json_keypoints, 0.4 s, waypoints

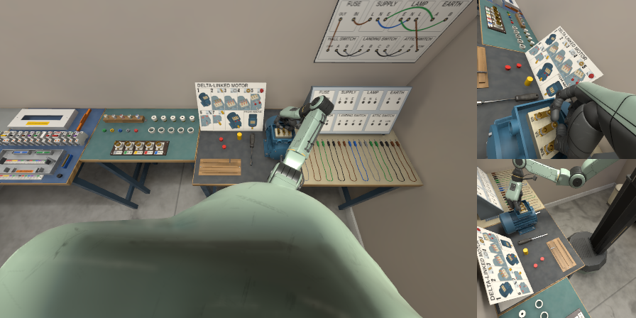R 728 -31 189, -2 -3 -100, 56 83 -3, 0, tips 13 48 128, 33 63 130, 8 53 91, -14 49 81. Base. Camera 92 21 914, 46 15 -88, 31 -95 0
{"arm": {"points": [729.7, -28.0, 309.3, 722.1, -39.8, 189.7, 733.4, -23.2, 189.0], "thumb": [12.7, 48.0, 127.6], "index": [33.4, 63.4, 129.5], "middle": [8.4, 53.5, 90.7], "ring": [-13.8, 49.1, 81.0]}, "base": [0.0, 0.0, 0.000]}

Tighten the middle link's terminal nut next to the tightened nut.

{"arm": {"points": [729.5, -28.0, 307.8, 721.8, -39.7, 188.2, 733.0, -23.1, 187.6], "thumb": [18.2, 50.0, 127.6], "index": [29.0, 61.5, 128.9], "middle": [8.4, 53.5, 90.3], "ring": [-13.8, 49.1, 81.1]}}
